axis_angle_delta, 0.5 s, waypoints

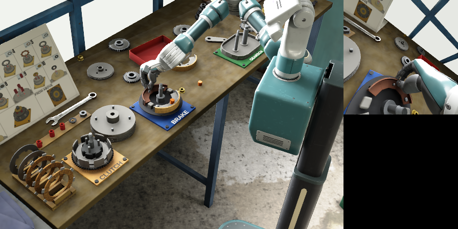R 559 -126 913, 0 0 -100, 92 -40 0, 0, tips 15 42 123, 24 56 125, 6 56 124, -10 40 59, -21 40 54. Base. Camera -75 1145 2044, 29 -69 -67, -91 -42 3

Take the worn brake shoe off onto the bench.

position: 0.0 -0.2 3.2; rotation: -0.64 0.77 -0.07 0.2; thumb: 1.0 4.6 -3.5; index: -0.7 -2.7 -1.5; middle: -0.2 -2.3 -1.4; ring: 0.0 0.1 -0.3; little: 0.0 0.1 -0.3
base: 0.0 0.0 0.0
